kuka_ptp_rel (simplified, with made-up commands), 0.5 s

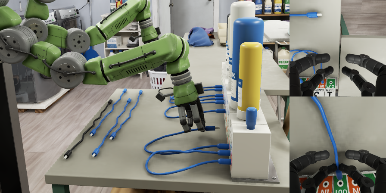R joints -7 24 26 57 141 111 64, 671 -140 35, 27 -2 -96, 7 100 0, 26, tips 18 -21 130, 18 21 130, -18 9 144, -18 -9 144. L joints 32 -21 80 62 60 -136 -67, 483 398 134, 30 0 -96, 0 100 0, 26, tips 18 21 131, 18 -21 130, -18 -16 146, -18 16 146. Torso joints 671. Base. Camera 709 -1188 463, -17 94 -29, 98 17 -4

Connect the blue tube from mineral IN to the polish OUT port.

R: PTP_REL {A1 0.22, A2 7.81, A3 -2.88, A4 -7.66, A5 -0.64, A6 1.89, A7 0.36}
R: GRIP(26.3)
L: GRIP(26.1)
